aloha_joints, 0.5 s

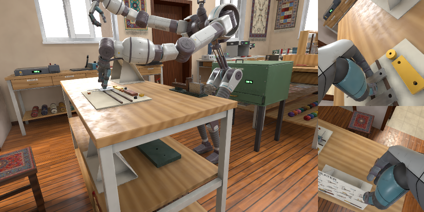R joints 132 35 -70 41 -91 110 -169, 853 -383 1299, -51 19 -84, 86 11 -50, 30, tips 21 33 153, 30 83 154, 6 83 154. L joints 91 15 -34 42 71 -79 -78, 970 142 849, 17 1 -99, -10 99 0, 6, tips 21 -40 152, 23 -79 154, 9 -54 85. Torso joints 428. Camera 1108 1272 1034, -39 -88 -29, -91 42 -4
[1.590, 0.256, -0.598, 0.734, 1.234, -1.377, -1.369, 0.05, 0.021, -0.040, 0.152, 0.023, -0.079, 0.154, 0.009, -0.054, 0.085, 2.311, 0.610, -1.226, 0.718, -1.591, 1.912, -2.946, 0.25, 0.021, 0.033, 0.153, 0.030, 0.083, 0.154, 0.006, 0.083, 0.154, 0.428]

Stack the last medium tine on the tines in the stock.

[1.590, 0.276, -0.594, 0.792, 1.229, -1.403, -1.321, 0.00, 0.023, -0.047, 0.151, 0.025, -0.071, 0.152, 0.009, -0.055, 0.079, 2.311, 0.612, -1.225, 0.723, -1.590, 1.912, -2.943, 0.25, 0.021, 0.033, 0.153, 0.030, 0.083, 0.154, 0.006, 0.083, 0.154, 0.428]
